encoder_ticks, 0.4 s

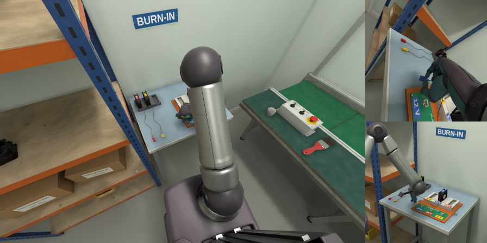R joints -3 42 -30 112 -93 -70 24, 498 1 49, 24 17 -96, 34 91 25, 2, tips 18 34 106, 19 57 108, 7 44 67, -10 42 59, -22 41 54. Torso joints 630. Base. Camera 13 134 707, 57 -15 -80, -26 -97 0
2014,2522,1706,3325,994,1254,2320,2,18,34,106,19,57,108,7,44,67,-10,42,59,-22,41,54,630,0,0,2048

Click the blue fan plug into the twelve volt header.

2051,2535,1708,3330,1032,1209,2040,0,18,35,105,19,54,106,7,44,67,-10,42,60,-21,40,55,630,0,0,2048
